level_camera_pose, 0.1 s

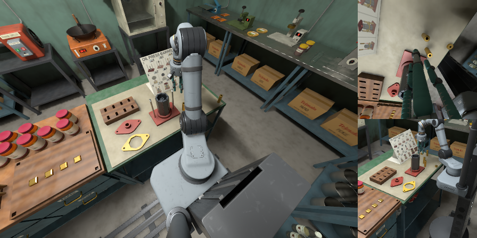R -1 574 634, 0 100 1, 99 0 15, 41. Base. Camera 747, 0 83 55, 100 0 0
R500643408500600501599500515041 B500500500

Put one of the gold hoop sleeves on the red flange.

R510649403500600501599500517041
